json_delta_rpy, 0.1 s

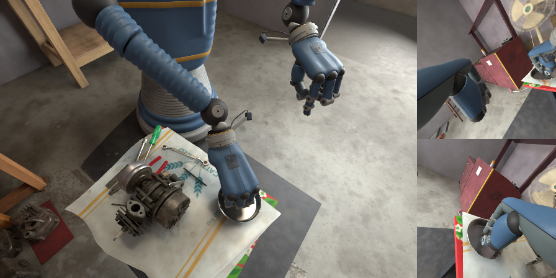R 826 244 45, 20 5 -98, 95 25 21, 0, tips 26 56 198, 30 92 201, 11 72 101, -18 69 90. L 595 500 223, 38 12 -92, -89 -21 -40, 0, tips 37 -70 129, 32 -77 198, 10 -70 119, -18 -65 106. Camera 1040 111 722, -57 6 -82, 9 100 1

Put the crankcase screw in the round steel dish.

{"right": {"grip": 0.06, "thumb": {"thumb_x": 0.0, "thumb_y": -3.0, "thumb_z": -0.1}, "index": {"index_x": -1.0, "index_y": 3.8, "index_z": -0.5}, "middle": {"middle_x": 0.0, "middle_y": -1.0, "middle_z": 4.1}, "ring": {"ring_x": 0.0, "ring_y": -1.0, "ring_z": 4.0}}}
